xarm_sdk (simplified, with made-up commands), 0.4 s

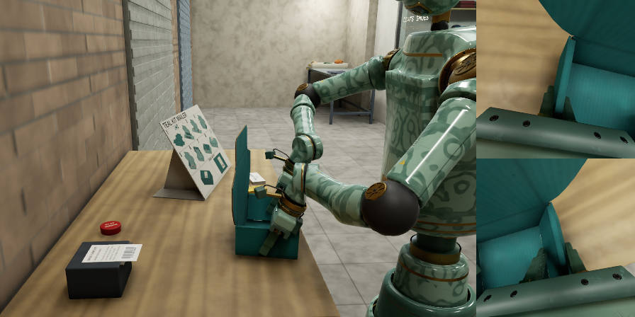R 444 -108 46, 48 2 -88, -11 -99 -8, 38. L 464 114 26, 46 -3 -89, -9 -100 -1, 9. Base. Camera 476 1043 525, 6 -96 -27, -100 -6 0
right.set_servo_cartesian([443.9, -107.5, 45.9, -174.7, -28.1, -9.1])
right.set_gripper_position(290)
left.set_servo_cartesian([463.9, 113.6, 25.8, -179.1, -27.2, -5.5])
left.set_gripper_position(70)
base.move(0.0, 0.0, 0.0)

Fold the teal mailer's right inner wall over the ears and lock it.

right.set_servo_cartesian([442.5, -118.6, 33.4, -189.4, -27.6, -2.2])
right.set_gripper_position(188)
left.set_servo_cartesian([464.8, 112.8, 26.2, -179.2, -28.0, -5.5])
left.set_gripper_position(0)
